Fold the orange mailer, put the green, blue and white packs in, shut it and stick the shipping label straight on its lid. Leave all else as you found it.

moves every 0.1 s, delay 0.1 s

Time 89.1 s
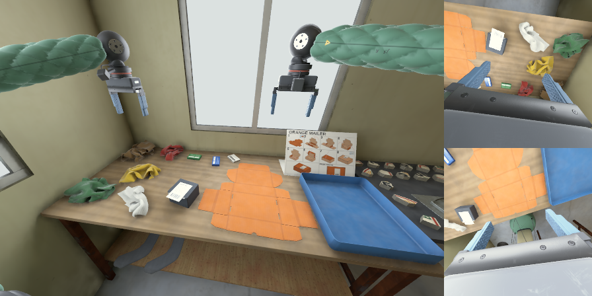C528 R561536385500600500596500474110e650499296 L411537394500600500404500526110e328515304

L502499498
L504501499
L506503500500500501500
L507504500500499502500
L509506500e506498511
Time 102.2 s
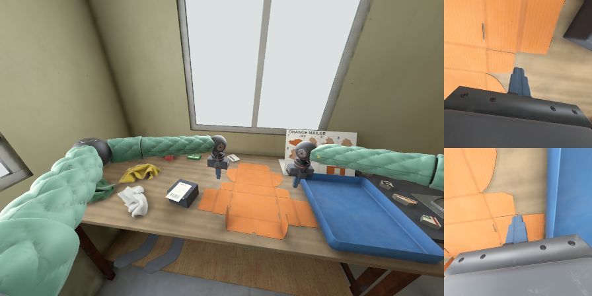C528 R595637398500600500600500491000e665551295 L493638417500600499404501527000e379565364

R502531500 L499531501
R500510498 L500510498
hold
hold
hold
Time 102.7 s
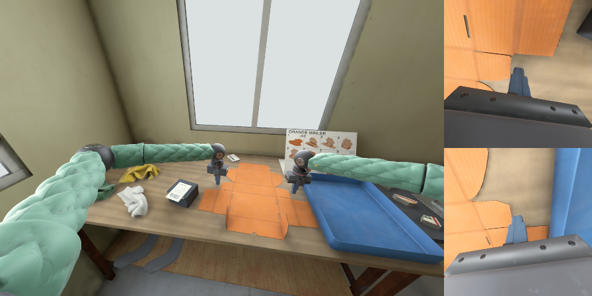C528 R596648398499600501600501492000e664557296 L492649417500600500404500528000e379571363

hold
R500500500 L501500500
R500500500 L500499500
hold
L500498499
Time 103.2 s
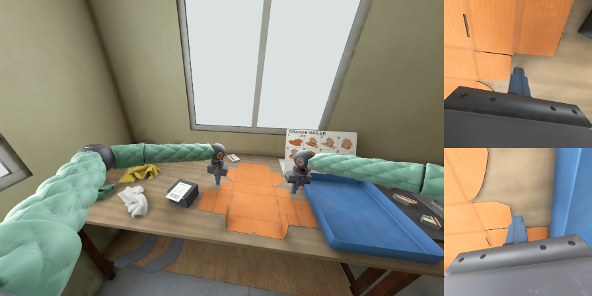C528 R596648399499600501600501492000e664557296 L492649418500600500404500528000e380571363

hold
hold
R500504499 L500504499
R500509499 L500509499
R500512499 L500512499
R499511499 L500510499e510506504
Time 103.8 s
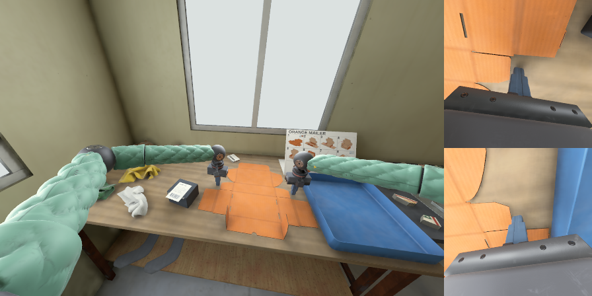C528 R596651399499600501600501492000e664559297 L493652418500600500404500528000e380572364

R498506499 L502506499
R496501500 L504503498
R495500501 L506503498
R495499501501500500500 L507502498501500499500
R497495500507500499500 L507499498507500497500
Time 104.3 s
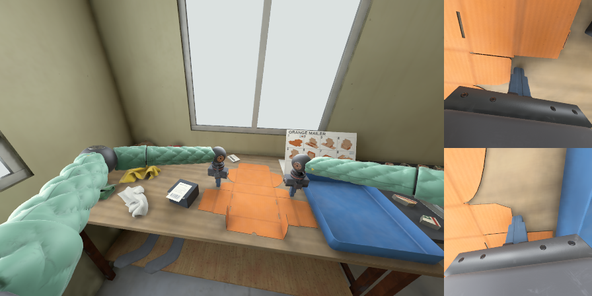C528 R595654400500600501600500492000e663560298 L493654418500600500404500528000e381573365

R499491500515500499500e509496489 L506494498514500495500
R499487499519500499500 L506490498518500494500
R497485498519501499500 L505486497518499494500
R494486498513507499500 L506485496512493496500e498498499
R492487498506513500500 L506487496506487498500
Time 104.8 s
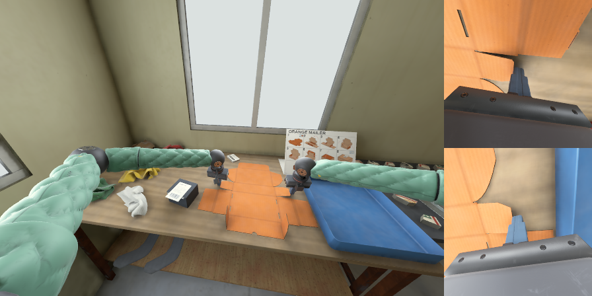C528 R594650399502597523600500491000e668557291 L494650418505597522404499527000e375572361

R491484501501511501500 L509484498501489499500
R489481502 L512482497
R485479502 L516479496
R481481502 L519481495
R473488503495500502500 L527487494495500500500
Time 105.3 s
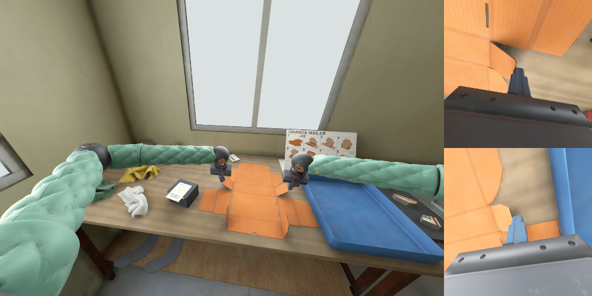C528 R590641400506596527598500478000e667555292 L499642417503596527401499514000e378570363

R465494505490500503500 L536494492489500501500e538501518
R462500507486500503500 L539500492486500501500e547502520
R461502507485500503500 L539501492486500502500
R464509505487500503500 L535508492487500502500
R468515503490500503500 L532515492490500501500
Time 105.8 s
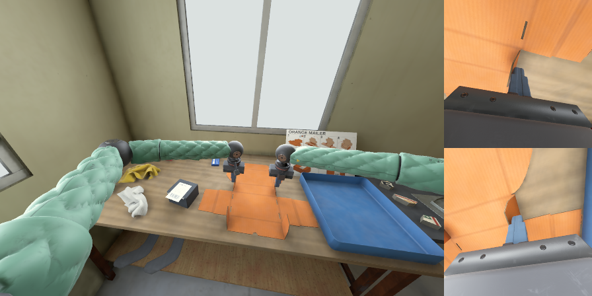C528 R572640403502600507598500478000e655554306 L517641413501600507401500514000e394569370

R476523502 L525523493494500500500
R482527502498500500500 L518527494
R491520500e486514511 L509520497
R496503500e492505507 L504504498
R498479499e497494503 L501480499501501500500e506493503
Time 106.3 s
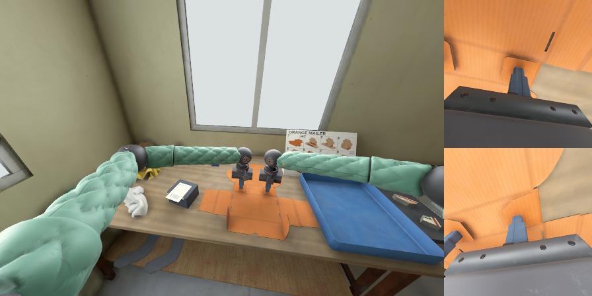C528 R562652404500600500598500478000e646562315 L526652411500600499401500514000e407577373

R497462498500499500500e498488502 L500460499500502500500e502485503
R494449494e500479500 L497442500500503500500e500472503
R490458484500499500500e501484499 L490448496500503500500e501487502
R486476471500499500500e504492496 L476459494e482486496
R483495461500499500500e506500495 L461470491500502500500e468487491
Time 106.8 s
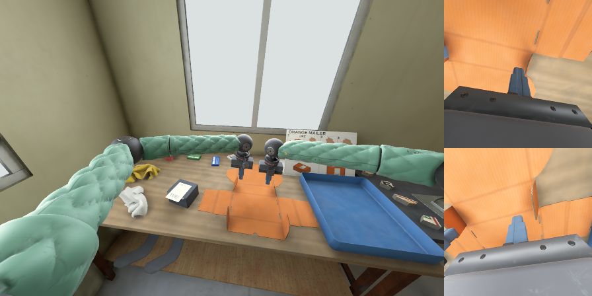C528 R560635402500600500598500479000e647552314 L525633411500600500402500518000e404568373

R482513457500499500500 L451482490500502500500e458490486
R483524461 L449490487500503500500e457499483
R487535468500499500500 L449496484e457500481
R491539475 L450500480499503500500
R495532485499499501500 L452503477
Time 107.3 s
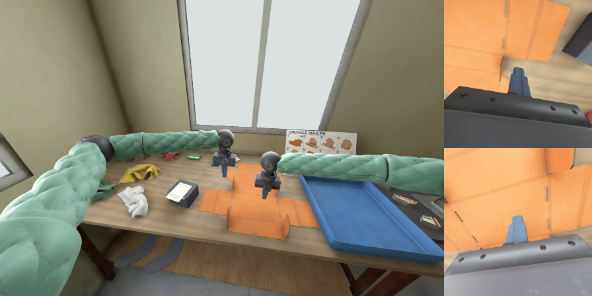C528 R551644382500600501598500481000e651554311 L500625404500600500402500522000e382563365

R499518495 L454505475500503501500
R501511499 L455507473
R501509498 L454508472500502500500
R499505491 L455507473499502500500e463502471
R498502484 L458507475499503500500e467500472
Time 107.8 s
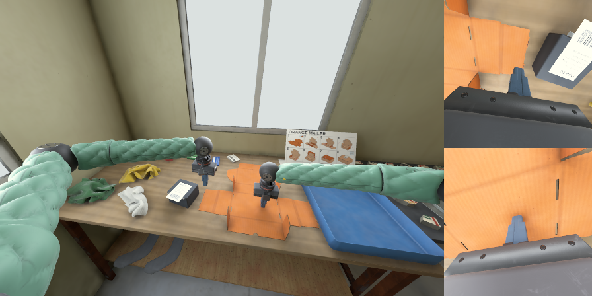C528 R551653380500600500598500482000e651561311 L478628393500600500403500526000e359564351

R497501480 L474504484e480499483
R498501480500500500500 L490501493
R499502487
R500503495
hold
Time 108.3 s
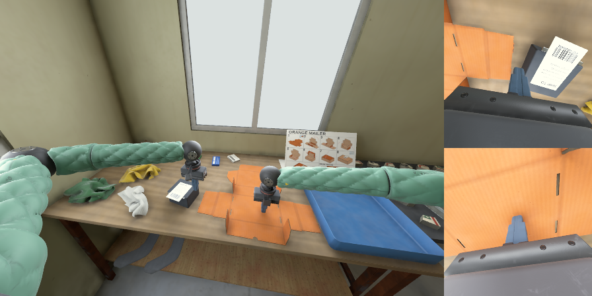C528 R550653373500600501598500482000e653561309 L467630387501600500404501528000e349563343

hold
hold
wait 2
L501497498
hold
hold
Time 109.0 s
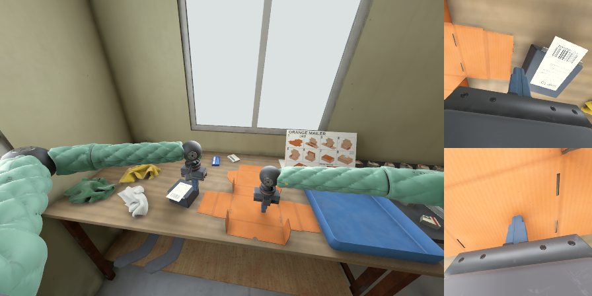C528 R550653373500600500598500482000e653561310 L466630387500600499404501528000e349563343

hold
L504518504
L507537508
L506546507
L503542503
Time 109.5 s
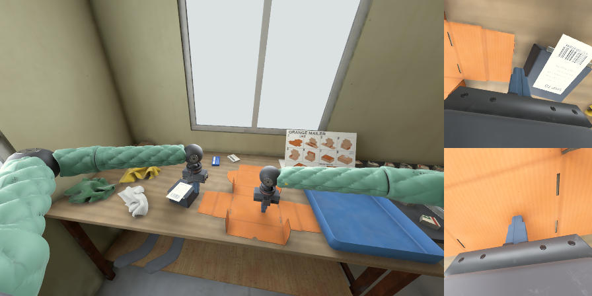C528 R550653373500600500598500482000e653561310 L468637388500600499404501528000e351566344

L501529499
L500518498501500500500e506506504
L500512498
L501511499
L503507499
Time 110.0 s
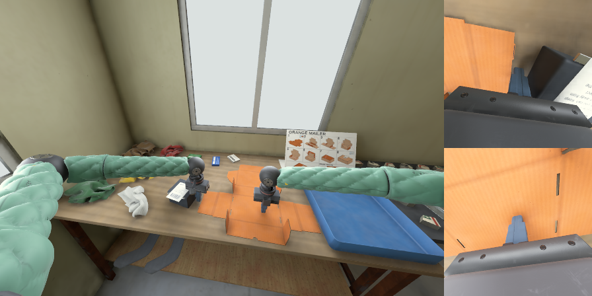C528 R550653373500600500598500482000e653561310 L468652389500600499404500528000e353571345

L505502499
L506502498
R500503499 L507501498501501499500
L507498498507501497500
L505493498514500495500
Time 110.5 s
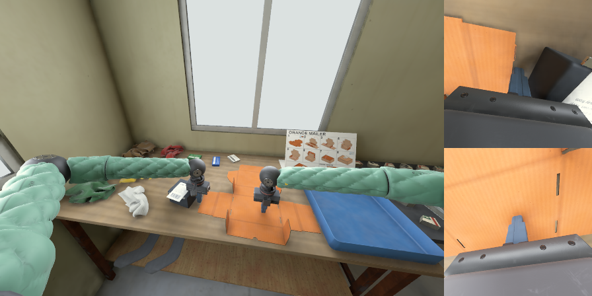C528 R550653373500600500598500482000e653561310 L469654389500600500404500528000e354572346

L504489498518500494500
L504486497518499494500
L505486497512493496500
L506485496505487498500
L510476497501489499500e509493510
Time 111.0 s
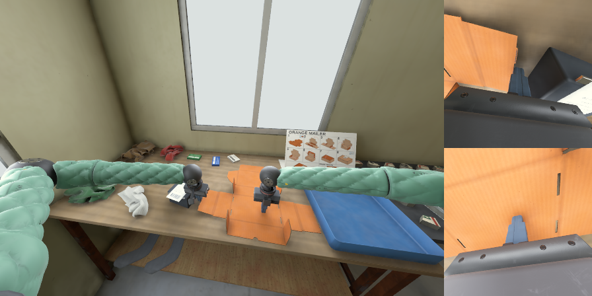C528 R550653373500600500598500482000e653561310 L470650389506596526403500524000e348572341

L513465496
L519459496
L523460494
L528464494
L531467494
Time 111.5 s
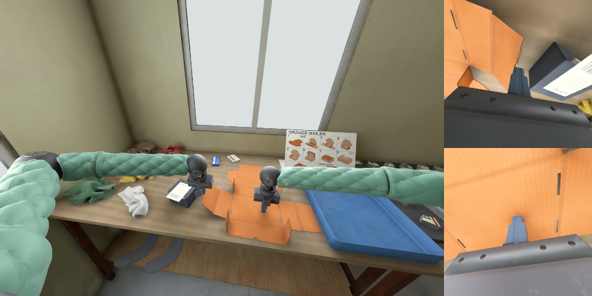C528 R550653373500600500598500482000e653561310 L477634388504596527401500515000e352568346

L535472493e532493525
L537476492e535492526
L540481492
L542486491
L543491491
